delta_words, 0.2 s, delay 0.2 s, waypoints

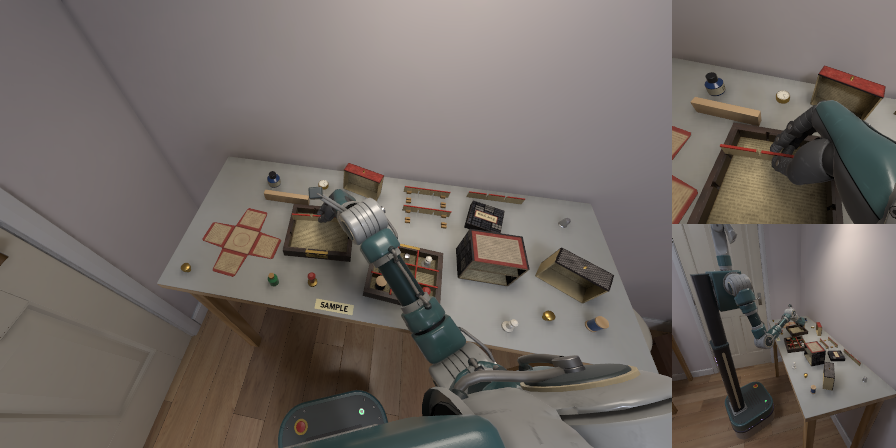R -35 609 437, -52 85 11, 25 2 97, 0, tips 15 39 125, 24 53 126, 6 56 125, -10 41 62, -21 40 56. Base. Camera 667, 0 83 56, 100 0 0

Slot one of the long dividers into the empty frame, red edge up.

R left 1 down 4 away 1 tipright 1t500506499i500498500m500498499r500500500l500499500
